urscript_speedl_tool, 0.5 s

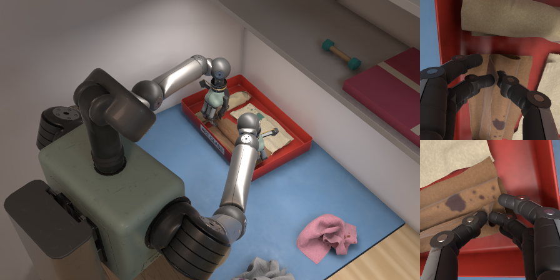R 165 1300 1165, 16 94 31, 37 24 -90, 0, tips 0 -12 146, 23 19 146, 0 6 145, -23 20 146. L 31 1289 1338, -4 100 -3, 78 5 62, 0, tips 0 13 146, 23 -18 147, 0 -1 138, -23 -20 146. Base. Camera 1349, 0 73 69, 100 -1 0

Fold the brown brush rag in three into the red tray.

speedl(in_tool([-0.017, 0.003, -0.015, 0.00, 0.00, -0.16]), a=5) # right
rq_move(255) # right
set_thumb([0.000, 0.000, 0.000]) # right
set_index([0.000, 0.000, 0.000]) # right
set_middle([0.000, 0.000, 0.000]) # right
set_ring([0.000, 0.000, 0.000]) # right
speedl(in_tool([0.001, -0.027, -0.028, 0.00, 0.00, 0.00]), a=5) # left
rq_move(255) # left
set_thumb([0.000, 0.000, 0.000]) # left
set_index([0.000, 0.000, 0.000]) # left
set_middle([0.000, 0.000, 0.000]) # left
set_ring([0.000, 0.000, 0.000]) # left
set_base([0.000, 0.000, 0.000])
